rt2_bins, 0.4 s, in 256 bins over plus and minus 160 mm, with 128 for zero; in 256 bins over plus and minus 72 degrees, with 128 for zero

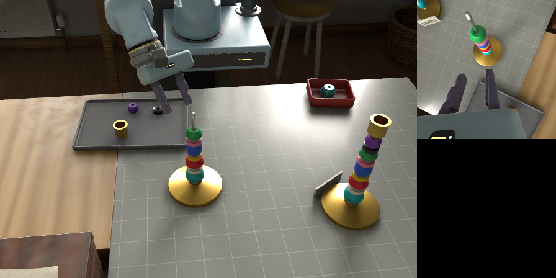R 649 -102 161, 53 32 -79, 51 -86 0, 37. Camera 1293 -91 656, -74 8 -67, 10 100 0

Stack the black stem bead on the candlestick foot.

0 52 106 88 128 128 143 124
